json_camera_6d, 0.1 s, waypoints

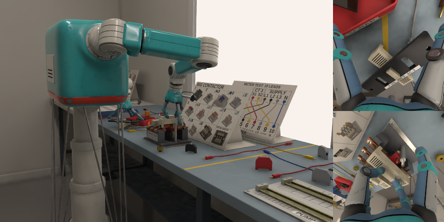R 23 21 1508, -12 91 39, -89 7 -46, 24, tips 0 -19 123, 76 0 122, 0 19 122, -75 0 122. L -232 61 1856, 0 99 16, 96 4 -27, 126, tips 0 103 102, 102 0 102, 0 -102 102, -102 0 102. Base. Camera 381, 0 -99 -15
{"right": {"position": [0.023, 0.021, 1.508], "rotation": [0.448, 0.400, -0.800, -0.885, 0.074, -0.459], "gripper": 0.024, "thumb": [0.000, -0.019, 0.123], "index": [0.076, 0.000, 0.122], "middle": [0.000, 0.019, 0.122], "ring": [-0.075, 0.000, 0.122]}, "left": {"position": [-0.232, 0.061, 1.856], "rotation": [0.273, -0.154, 0.950, 0.962, 0.041, -0.270], "gripper": 0.126, "thumb": [0.000, 0.103, 0.102], "index": [0.102, 0.000, 0.102], "middle": [0.000, -0.102, 0.102], "ring": [-0.102, 0.000, 0.102]}, "base": [0.000, 0.000, 0.000]}

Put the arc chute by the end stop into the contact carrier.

{"right": {"position": [0.022, 0.024, 1.508], "rotation": [0.450, 0.400, -0.798, -0.884, 0.074, -0.462], "gripper": 0.010, "thumb": [0.000, -0.001, 0.113], "index": [0.076, 0.000, 0.121], "middle": [0.000, -0.003, 0.111], "ring": [-0.075, 0.000, 0.122]}, "left": {"position": [-0.232, 0.061, 1.856], "rotation": [0.273, -0.154, 0.950, 0.962, 0.041, -0.270], "gripper": 0.125, "thumb": [0.000, 0.103, 0.102], "index": [0.103, 0.000, 0.102], "middle": [0.000, -0.102, 0.101], "ring": [-0.103, 0.000, 0.102]}, "base": [0.000, 0.000, -0.001]}
